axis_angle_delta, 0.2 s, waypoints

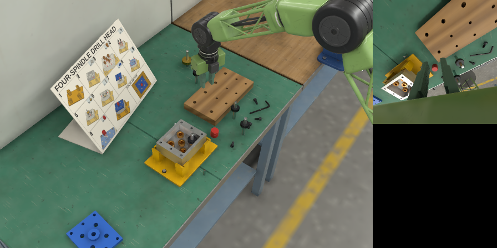R 935 -176 155, 0 0 -100, -48 -88 0, 26. Base. Camera 445 811 1202, 33 -57 -75, -86 -50 0

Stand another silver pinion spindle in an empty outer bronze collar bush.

position: 4.0 -4.9 0.0; rotation: -0.51 -0.86 0.04 0.3
base: 0.0 0.0 0.0
